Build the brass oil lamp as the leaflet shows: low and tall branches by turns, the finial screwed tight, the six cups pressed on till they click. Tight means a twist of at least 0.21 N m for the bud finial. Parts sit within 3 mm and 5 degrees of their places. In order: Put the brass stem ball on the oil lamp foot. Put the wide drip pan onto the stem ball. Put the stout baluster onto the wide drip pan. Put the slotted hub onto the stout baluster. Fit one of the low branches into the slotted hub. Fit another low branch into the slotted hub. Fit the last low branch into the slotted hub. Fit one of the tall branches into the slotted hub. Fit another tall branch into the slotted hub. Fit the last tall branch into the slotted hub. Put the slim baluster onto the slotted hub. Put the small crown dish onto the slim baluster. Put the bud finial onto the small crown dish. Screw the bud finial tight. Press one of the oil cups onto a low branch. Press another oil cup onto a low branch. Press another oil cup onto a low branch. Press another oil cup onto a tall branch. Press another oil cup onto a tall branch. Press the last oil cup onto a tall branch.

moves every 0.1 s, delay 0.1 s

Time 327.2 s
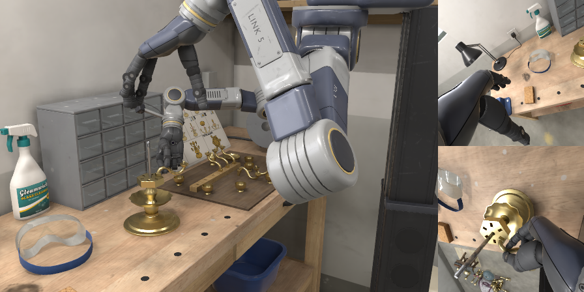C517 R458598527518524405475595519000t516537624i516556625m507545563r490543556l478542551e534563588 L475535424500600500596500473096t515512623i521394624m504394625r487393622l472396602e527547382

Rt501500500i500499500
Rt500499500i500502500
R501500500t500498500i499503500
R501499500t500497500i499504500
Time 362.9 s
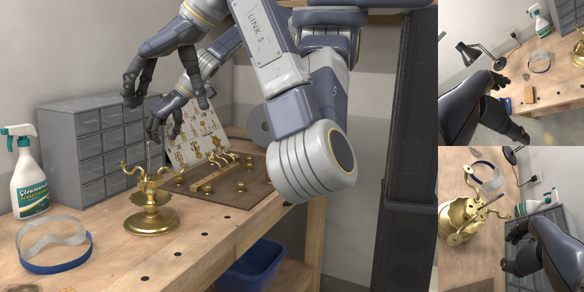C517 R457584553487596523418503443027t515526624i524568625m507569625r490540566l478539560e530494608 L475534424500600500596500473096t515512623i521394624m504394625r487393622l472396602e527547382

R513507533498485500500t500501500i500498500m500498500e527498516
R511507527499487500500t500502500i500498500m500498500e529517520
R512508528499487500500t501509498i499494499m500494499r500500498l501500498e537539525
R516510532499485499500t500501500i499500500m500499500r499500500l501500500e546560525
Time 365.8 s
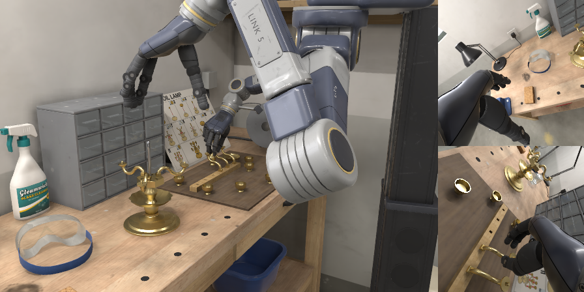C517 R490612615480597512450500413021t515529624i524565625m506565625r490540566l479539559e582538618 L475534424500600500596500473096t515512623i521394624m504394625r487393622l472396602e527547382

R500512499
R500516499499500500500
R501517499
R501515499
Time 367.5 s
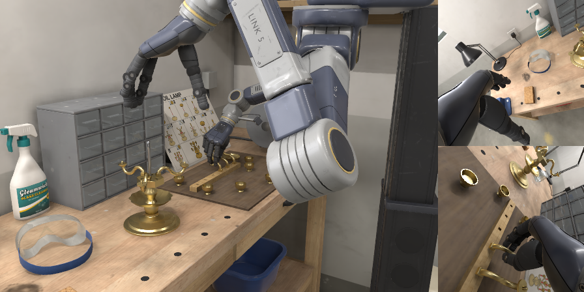C517 R490622615480597511450499413006t515535625i524556626m506556626r490540566l479539559e579544616 L475534424500600500596500473096t515512623i521394624m504394625r487393622l472396602e527547382

Rt501513496i499496498m500496497r500500497l501500497
hold
Ri499494498m499495498r500500497
Rr500500497l501500497
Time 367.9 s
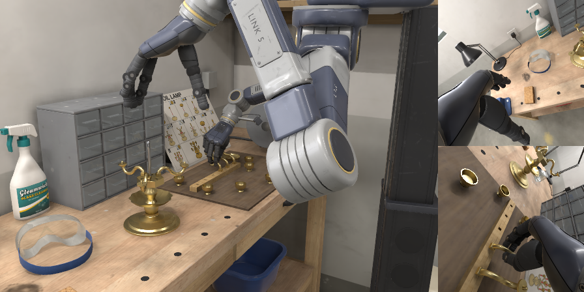C517 R490622615480597511450499413005t515536624i524556626m507556625r490540563l479539557e579544616 L475534424500600500596500473096t515512623i521394624m504394625r487393622l472396602e527547382

hold
Rr500500497
Rr500500497l500500498
hold
hold
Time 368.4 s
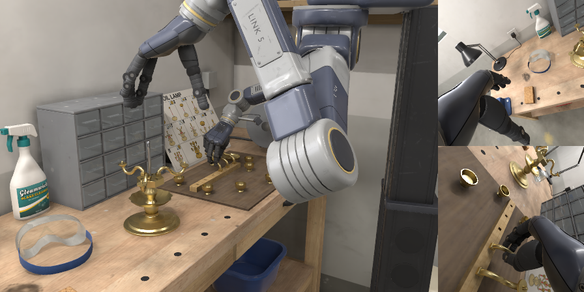C517 R490622615480597511450499413005t515536625i524556626m506556626r490540559l479539554e579544616 L475534424500600500596500473096t515512623i521394624m504394625r487393622l472396602e527547382

R501493500r500501498l500501499
R501487499
R500484497500501500500
R498482492500503500500r499501499l500501499
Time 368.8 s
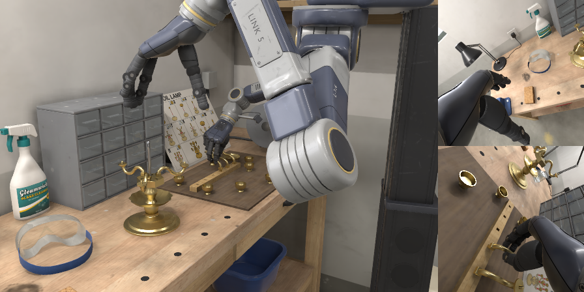C517 R490619615480597511450499413005t515536624i524556626m506556626r491541557l479540552e580542617 L475534424500600500596500473096t515512623i521394624m504394625r487393622l472396602e527547382

R491477479501507500500e503485506
R483474465501511501500e499479508
R478473456501515501500r500502499l500501499e490472510
R476474452500518500500e475457513
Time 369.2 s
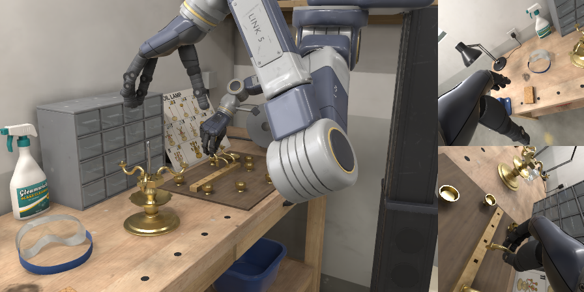C517 R484609604481597515439500421005t515536624i524556626m506556626r490541557l478541551e579533620 L475534424500600500596500473096t515512623i521394624m504394625r487393622l472396602e527547382

R479478458500516500500e466452511
R483483466500513501500e464458505
R486486470499512501500e472475501
R486487468499513501500e480505498
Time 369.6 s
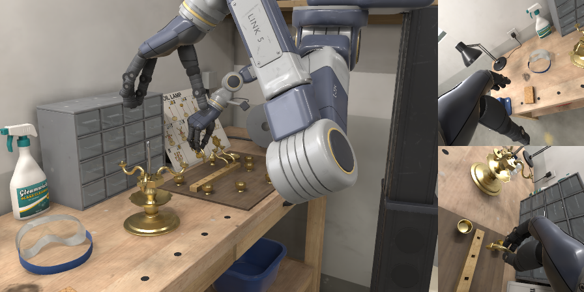C517 R476600587484597519423501436005t515536624i524556626m506556626r490543556l478542551e565515623 L475535424500600500596500473096t515512623i521394624m504394625r487393622l472396602e527547382

R483486464500515501500e480528495
R480485462501517501500
R477484457501519501500
R473483451501521501500e444529477
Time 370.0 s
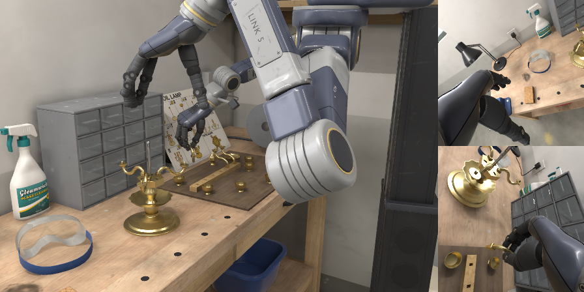C517 R468594571489597523411500455005t515536624i524556626m506556626r490543556l478542551e553528619 L475534424500600500596500473096t515512623i521394624m504394625r487393622l472396602e526547383

R472484447501522500500e432518468
R472485445501522500500e429510459
R473485446501519501500e434504452
R475486448501517501500e442499448
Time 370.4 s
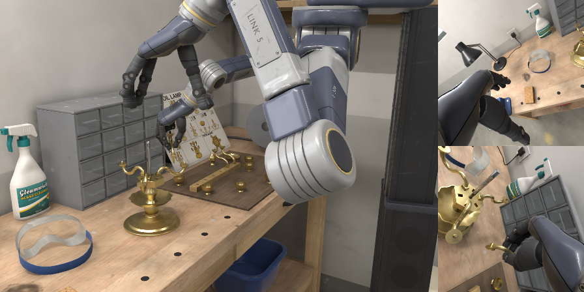C517 R456588547496597526401500485005t515536624i524556626m506556626r490543556l478542551e524534602 L475535424500600500596500473096t515512623i521394624m504394625r487393622l472396602e526547383

R481493460501513500500e458499455
R489502474500508500500e475501468
R496507488500504501500
R500508497
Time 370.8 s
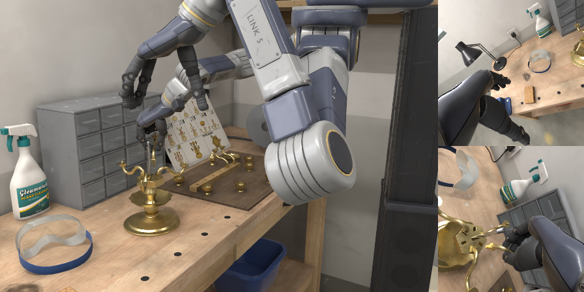C517 R448586531501596527400500502005t515536624i524556626m506556626r490543556l478542551e512534587 L475535423500600500596500473096t515512623i521394624m504394625r487393622l472396602e526547382

R501506501
hold
hold
R501502499500501501500
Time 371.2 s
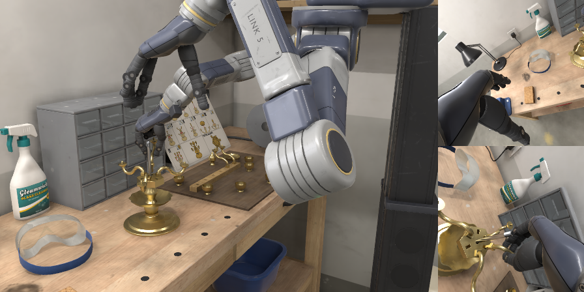C517 R448589531500596527400499503005t515536624i524556626m506556626r490543556l478542551e512535587 L475535424500600500596500473096t515512623i521394624m504394625r487393622l472396602e526547382

R501504500
R502503501500501501500
R502500501
hold
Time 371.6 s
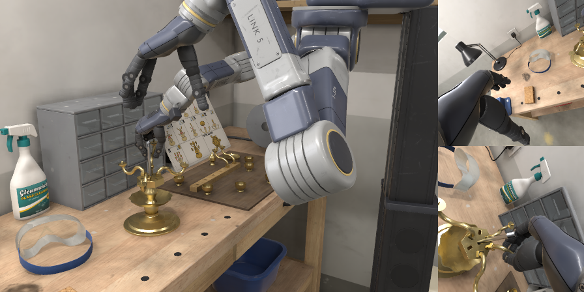C517 R448590531499596527400498504005t515536624i524556626m506556626r490543556l478542551e512536586 L475535424500600500596500473096t515512623i521394624m504394625r487393622l472396602e526547382

hold
hold
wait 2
R502499502
hold
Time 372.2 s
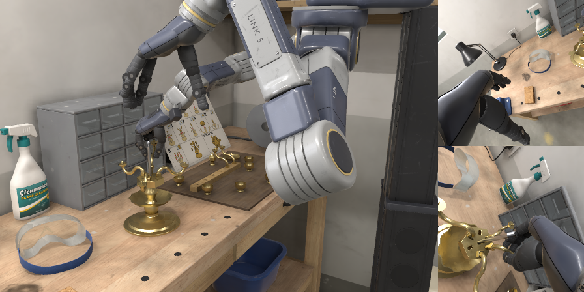C517 R448590531499596527400498504005t515536624i524556626m506556626r490543556l478542551e512536586 L475535424500600500596500473096t515512623i521394624m504394625r487393622l472396602e526547382

hold
hold
R501499501501500500500
R501500500502500501500
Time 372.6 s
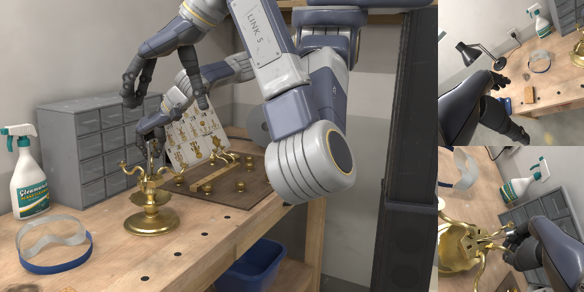C517 R448590531499596528400498504005t515536624i524556626m506556626r490543556l478542551e512536586 L475535424500600500596500473096t515512623i521394624m504394625r487393622l472396602e526547382

hold
R502501501
R502502501
hold
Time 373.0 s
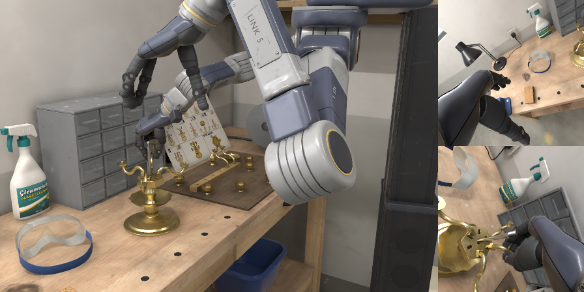C517 R448591531499596529400497504005t515536624i524556626m506556626r490543556l478542551e512536586 L475535424500600500596500473096t515512623i521394624m504394625r487393622l472396602e526547382

R501500501
hold
hold
hold
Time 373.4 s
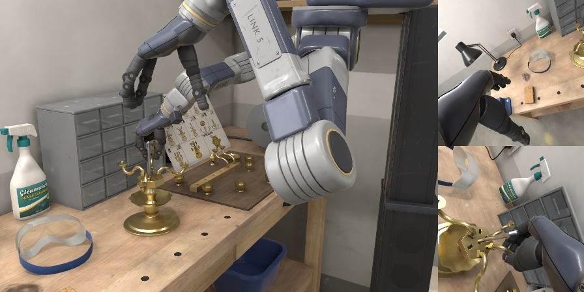C517 R448591531499596529400497504005t515536624i524556626m506556626r490543556l478542551e512536586 L475535424500600500596500473096t515512623i521394624m504394625r487393622l472396602e526547382

R502503501
R502506501501500500500i498494498
R501507500
R501507500501500501500
R502504501501500501500
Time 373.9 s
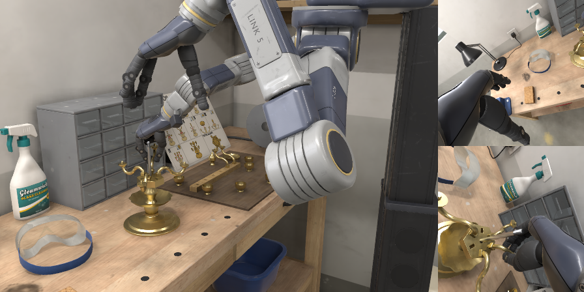C517 R448594531498595530400497504005t515536624i524556626m506556626r490543556l478542551e512538585 L475535424500600500596500473096t515512623i521394624m504394625r487393622l472396602e526547382

hold
hold
hold
R501500500t501505499i499497499m500497499
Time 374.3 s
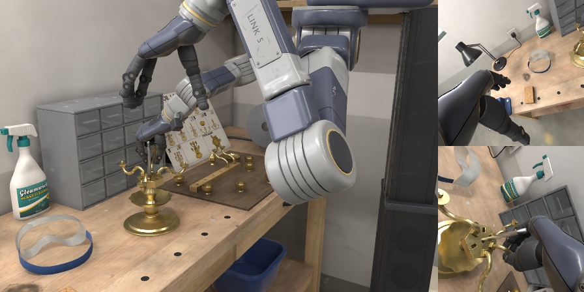C517 R448594531498595531400496504005t515536624i523556626m506556626r490543556l478542551e512538585 L475535424500600500596500473096t515512623i521394624m504394625r487393622l472396602e526547382

R501501500t500499500i500499500m500499500
Rt500498500i500502500m500502500
Rt500498500i500503500m500503500
R502499501t500497500i500504500m500505500
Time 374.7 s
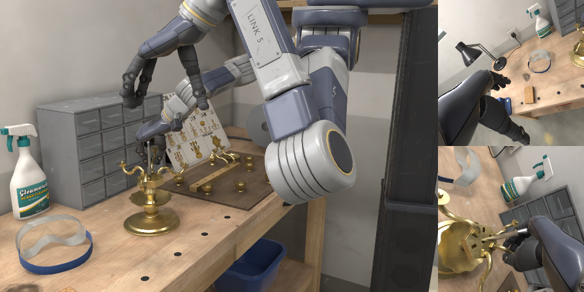C517 R448595531498595531400496504008t514534625i523557626m506557626r490543556l478542551e512538585 L475535424500600500596500473096t515512623i521394624m504394625r487393622l472396602e526547382

R502497501t500495500i500506500m500506500r500499502l500499501
R501492499t501497500r500497503l501497503
R501488497r500498506l500499504
R501487497r500499504l500499503
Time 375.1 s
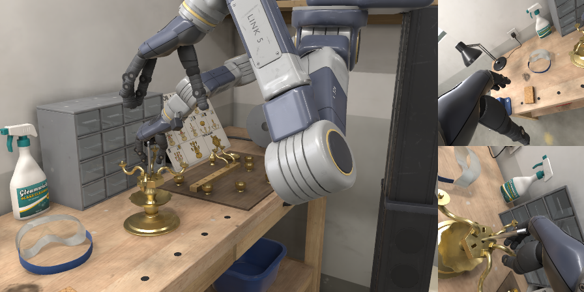C517 R448593531498595531400496504018t515530625i523563626m506563626r490541558l478540553e511537585 L475535424500600500596500473096t515512623i521394624m504394625r487393622l472396602e526547382

R502489498l501500506e496492498
R502494499r500501504
hold
Rr500500502
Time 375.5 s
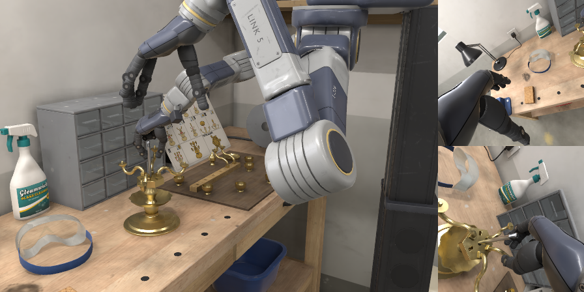C517 R448589530498595531400496504018t515530625i523563626m506564626r490541563l479539559e511535584 L475535424500600500596500473096t515512623i521394624m504394625r487393622l472396602e527547383

Rr500500502
R501498501t500499500i500502500m500501500r500499501
R503493504500498500500
R507486509500495500500i500501500r500499501
R512478518499490500500t500499500
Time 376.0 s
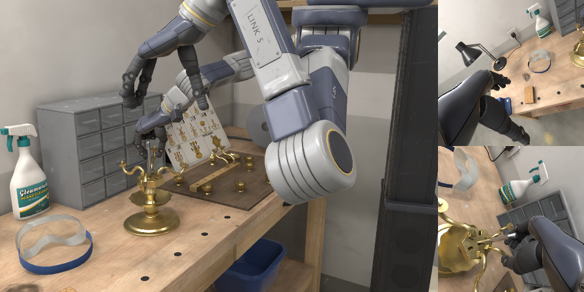C517 R449587531497595531400497502020t515530625i523565626m506565626r490540566l479540559e512534587 L475535424500600500596500473096t515512623i521394624m504394625r487393622l472396602e527547383

R518474528498486499500
R525481541498481499500e544487550
R530492550499477499500e562488556
R532505554499474499500e574493549
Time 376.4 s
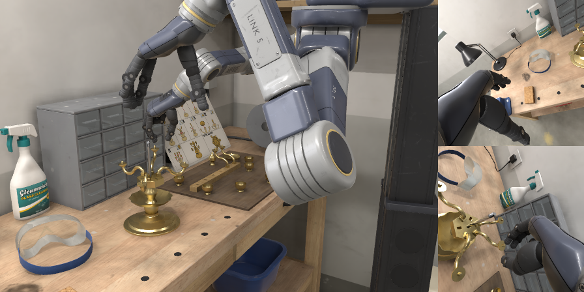C517 R457579545491596528403497478021t515529625i523565626m506565626r490540566l479540559e531529609 L475535424500600500596500473096t515512623i521394624m504394625r487393622l472396602e526547383

R530514552498473498500e575490538
R526517546498476498500e563484525
R523517540498479499500e548475516
R520516538499480498500e537477510
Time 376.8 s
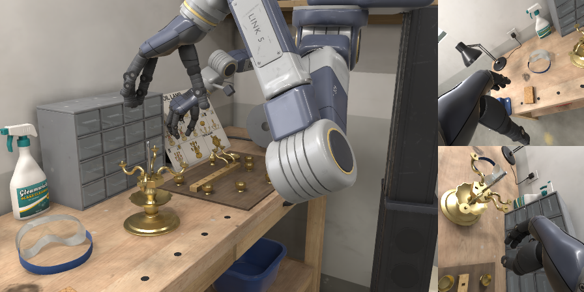C517 R468585566484596521418499443021t515529625i523565626m506565626r490540566l479540559e558522621 L475534424500600500596500473096t515512623i521394624m504394625r487393622l472396602e526547383

R519515538500482498500e532492505
R518515538499483499500
R520516540499482499500
R524518545499481499500
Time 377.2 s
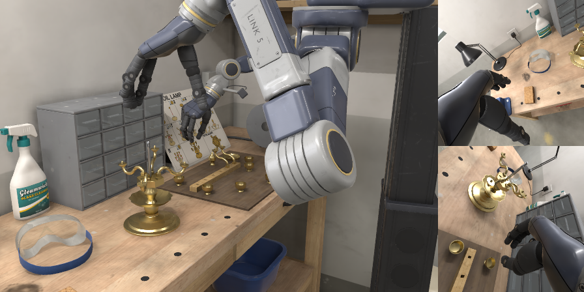C517 R476592583481597515436499423021t515529625i523565626m506565626r490540566l479540559e573525622 L475535424500600500596500473096t515512623i521394624m504394625r487393622l472396602e526547382

R527520550500484499500
R527521552500491500500
R526522551e516515493
R525522550e511510495
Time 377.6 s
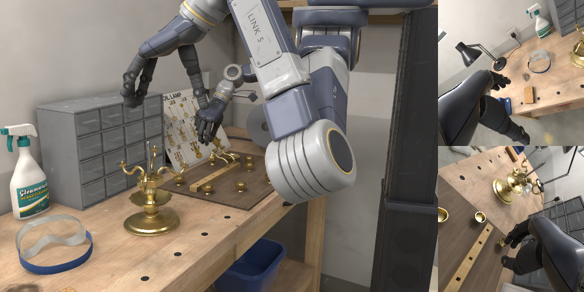C517 R487601605479597510451499413021t515529625i523565626m506565626r490540566l479540559e583536619 L475534424500600500596500473096t515512623i521394624m504394625r487393622l472396602e526547383

R523521547e506509496
R519518538e501508497
R514513527
R508510515
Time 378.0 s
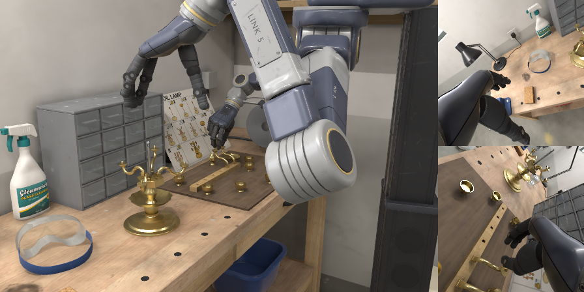C517 R495609624479597510451499413021t515529625i523565626m506565626r490540566l479540559e585540617 L475534424500600500596500473096t515512623i521394624m504394625r487393622l472396602e526547383

R504507505
hold
hold
R501499500
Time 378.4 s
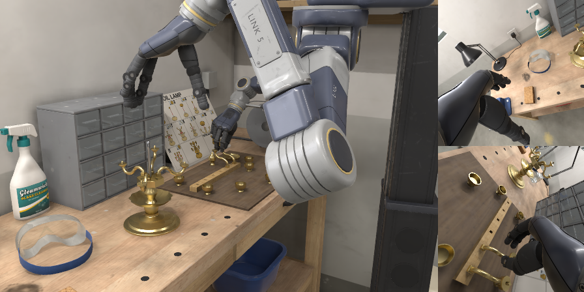C517 R497612626479597511451499413021t515529625i523565626m506565626r490540566l479540559e584541617 L475534424500600500596500473096t515512623i521394624m504394625r487393622l472396602e526547383

hold
R500502500
R500508499
R500514498500501500500
R500517499
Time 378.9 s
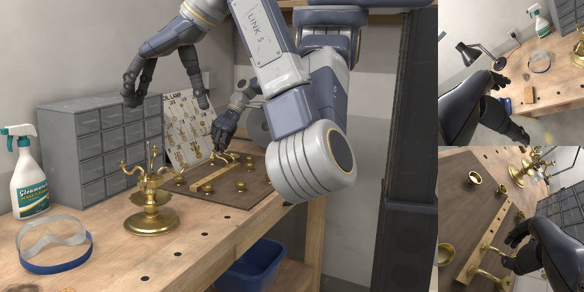C517 R497615626480597511451499413021t515529625i523565626m506565626r490540566l479540559e584543616 L475534424500600500596500473096t515512623i521394624m504394625r487393622l472396602e526547383

R500516499
R501513499e495504499
R501510499
hold
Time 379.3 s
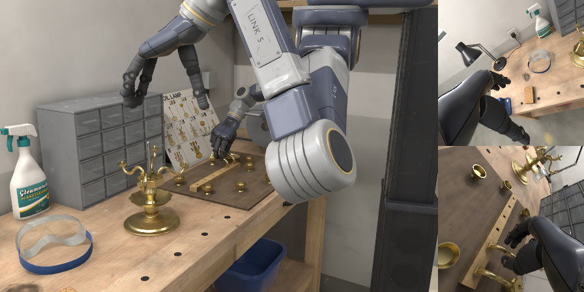C517 R496621626480597511450499413021t515529625i523565626m506565626r490540566l479540559e582545615 L475534424500600500596500473096t515512623i521394624m504394625r487393622l472396602e526547383

hold
hold
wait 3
R500499499
hold
